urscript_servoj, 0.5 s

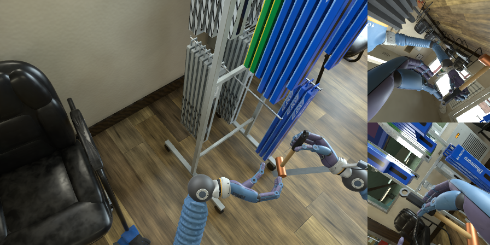R joints 58 44 -65 112 -78 -3 -122, 698 29 896, -10 98 19, 99 11 -3, 19, tips 15 21 145, 23 56 142, 6 55 142, -10 55 138. L joints 15 15 6 130 100 -77 -135, 577 133 885, 72 -70 5, 70 72 0, 52, tips 15 -8 144, 23 -75 142, 6 -75 142, -10 -76 138. Torso joints 235. Camera 176 417 1754, 54 2 -84, 12 -99 6
servoj([1.0157, 0.7709, -1.1365, 1.9601, -1.3685, -0.0465, -2.1240]) # right
rq_move(213) # right
set_thumb([0.015, 0.021, 0.145]) # right
set_index([0.023, 0.056, 0.142]) # right
set_middle([0.006, 0.055, 0.142]) # right
set_ring([-0.010, 0.055, 0.138]) # right
servoj([0.2623, 0.2647, 0.0983, 2.2636, 1.7503, -1.3446, -2.3595]) # left
rq_move(141) # left
set_thumb([0.015, -0.008, 0.144]) # left
set_index([0.023, -0.075, 0.142]) # left
set_middle([0.006, -0.075, 0.142]) # left
set_ring([-0.010, -0.076, 0.138]) # left
set_torso([0.235])

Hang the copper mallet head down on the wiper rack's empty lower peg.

servoj([1.3459, 0.8028, -1.6028, 2.0425, -0.8613, -0.5801, -2.5241]) # right
rq_move(247) # right
set_thumb([0.018, 0.050, 0.143]) # right
set_index([0.021, 0.040, 0.135]) # right
set_middle([0.006, 0.046, 0.138]) # right
set_ring([-0.010, 0.048, 0.135]) # right
servoj([0.2445, 0.2374, 0.1728, 2.3112, 1.7951, -1.3152, -2.3870]) # left
set_thumb([0.015, -0.007, 0.144]) # left
